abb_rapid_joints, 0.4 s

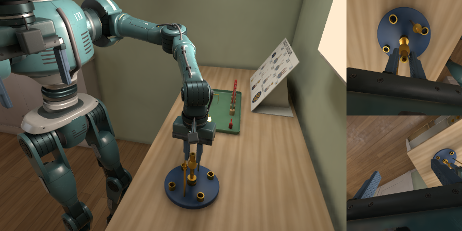R joints 129 56 -100 115 -61 101 -120, 362 -229 404, 0 0 -100, 0 100 0, 110. L joints 85 7 -100 57 92 -78 154, 563 38 127, 0 0 -100, -97 -24 0, 24. Torso joints 492. Base. Camera 815 -423 598, -48 70 -53, 83 56 -1
T_ROB_R: MoveAbsJ [128.9,55.7,-100.0,114.8,-60.7,101.1,-119.9], vmax, fine, tool0;
T_ROB_R: g_MoveTo 110.0;
T_ROB_L: MoveAbsJ [84.9,7.5,-100.3,56.8,92.1,-78.0,153.6], vmax, fine, tool0;
T_ROB_L: g_MoveTo 23.8;
Set_torso [492.4];
Set_base [0.0,0.0,0.0];

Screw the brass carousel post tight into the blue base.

T_ROB_L: MoveAbsJ [84.9,7.5,-100.3,56.7,92.1,-78.0,153.6], vmax, fine, tool0;
T_ROB_L: g_MoveTo 0.0;
Set_base [0.0,-0.1,0.0];
